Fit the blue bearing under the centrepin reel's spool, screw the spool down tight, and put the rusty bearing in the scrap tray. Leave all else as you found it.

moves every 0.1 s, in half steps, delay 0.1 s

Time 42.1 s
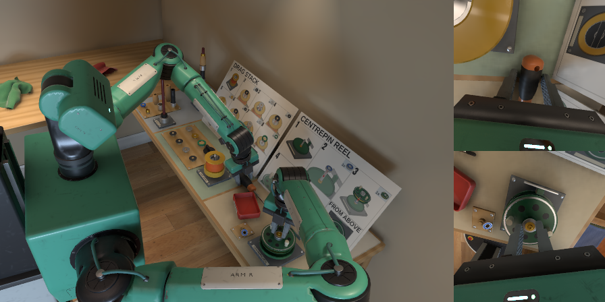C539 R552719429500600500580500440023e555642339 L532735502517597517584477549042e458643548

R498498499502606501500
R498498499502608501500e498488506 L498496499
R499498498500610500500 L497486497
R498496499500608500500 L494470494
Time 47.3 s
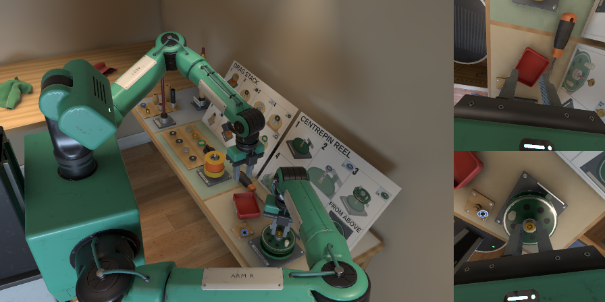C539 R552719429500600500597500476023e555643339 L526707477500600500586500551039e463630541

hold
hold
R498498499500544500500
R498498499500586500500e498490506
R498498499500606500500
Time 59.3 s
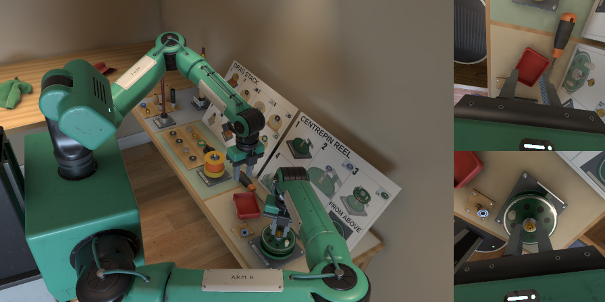C539 R552718429500600500597500476023e555644339 L526707476500600500586500551039e463630541

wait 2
R498498499500544500500e499490504
R498498499500588500500
R498498499500608500500
R498498499500610500500e499492504
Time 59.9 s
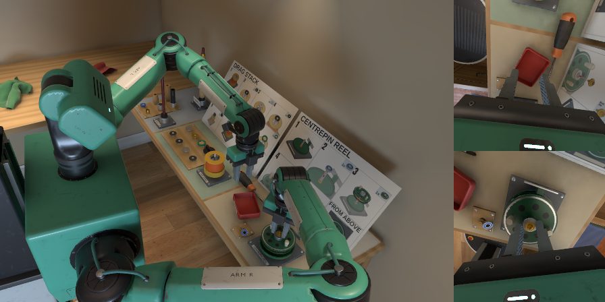C539 R552718429500600500580500440023e555642339 L526707476500600500586500551039e463630541

R501498498502610501500
R500498500502610501500e498490506
R499498498501610502500
R498498499500610500500
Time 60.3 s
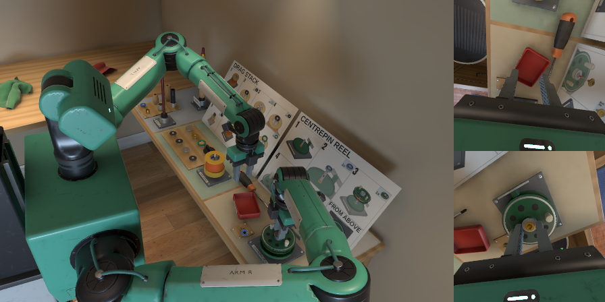C539 R552718429500600500504500400023e554640340 L526707476500600500586500551039e463630541

R498498499500610500500e498486508
R498498499502608501500
R498498499502610501500
R499500498500610500500e498486508
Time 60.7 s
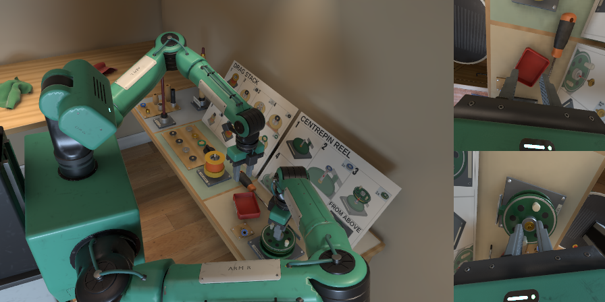C539 R552718429500600500432500427023e554637340 L526707477500600500586500551039e463630541

R498498499500610500500
R498496499502610501500
R498498499502610501500e496486507
R499500498502610501500
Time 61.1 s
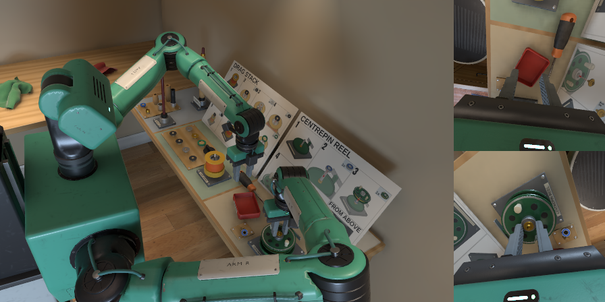C539 R552718429500600500400500497023e553633341 L526707476500600500586500551039e463630541

R498498499500612500500
R498498499499612502500e495480509
R498498499502610501500
R498498499502610501500
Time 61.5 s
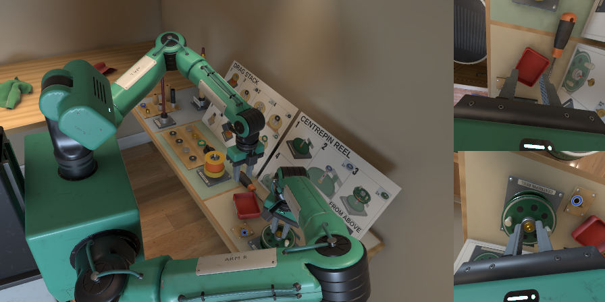C539 R552718429500600500428500570023e552629343 L526707477500600500586500551039e463630541

R498498499500610500500
R500498500500610500500e493480515
R498498499500610500500
R499498498502610501500
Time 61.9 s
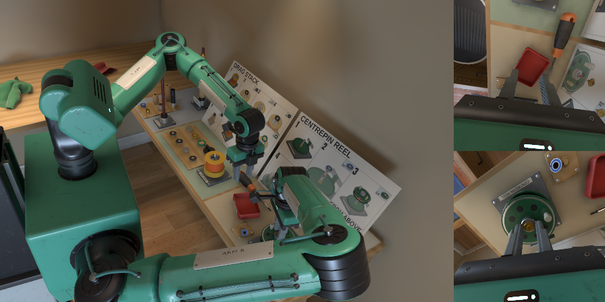C539 R552718429500600500489500599023e551626344 L526707477500600500586500551039e463630541

R499496498502610501500e491478516
R499498498500600500477
R498498501500558500500
R498498501500506500500
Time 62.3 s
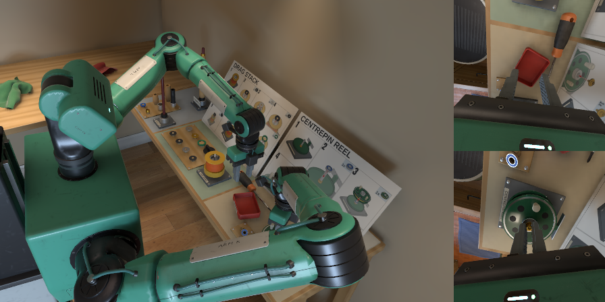C539 R552718429501600500560500580008e548620347 L526707477500600500586500551039e463630541

R498500499500448500500
R498498499500408500500
R498498499500388500500e511530491
R498498499500386500500
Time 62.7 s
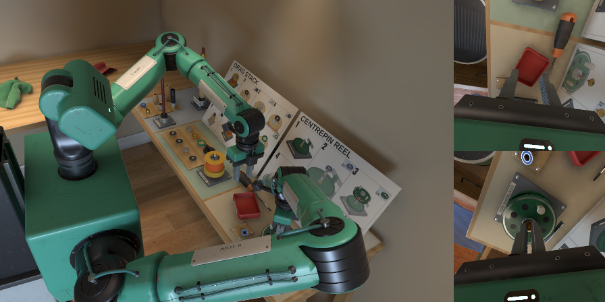C539 R552718429500600500510500600008e550624345 L526707476500600500586500551039e463630541

R498500499500386500500
R498500499500386500500e510526495
R498500499501386498500
R498500501501386498500
